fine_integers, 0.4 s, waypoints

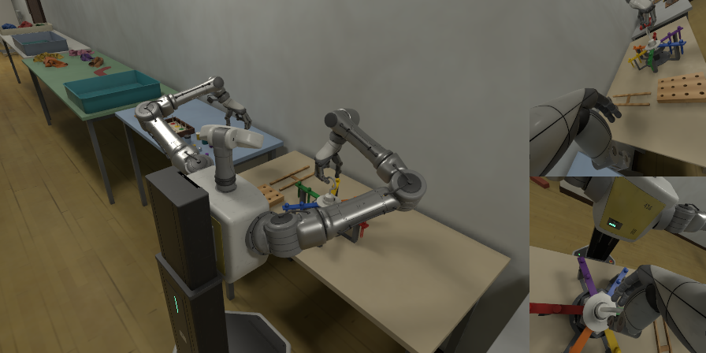R 489 -68 234, 28 -14 -95, -84 45 -31, 25, tips 15 30 134, 25 71 135, 7 72 135, -11 43 72. L 473 520 247, 0 0 -100, -64 77 0, 64, tips 12 -11 134, 25 -90 135, 7 -91 135, -11 -44 71. Base. Camera -451 -800 952, 54 66 -52, 77 -64 -1
48879,-6773,23357,-15090,25277,-3973,2534,1518,2980,13373,2540,7112,13514,725,7156,13464,-1069,4324,7182,47299,52015,24671,10685,-29495,48,6376,1206,-1064,13373,2537,-9048,13532,662,-9072,13530,-1122,-4382,7080,0,0,0

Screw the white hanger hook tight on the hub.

48726,-6645,21757,-12346,27094,-4328,2517,1543,3029,13373,2542,7109,13516,670,7222,13512,-1066,4326,7117,47316,51997,24714,10684,-29501,38,6450,1180,-1122,13376,2607,-9066,13532,663,-9057,13527,-1049,-4371,7017,17,-9,2
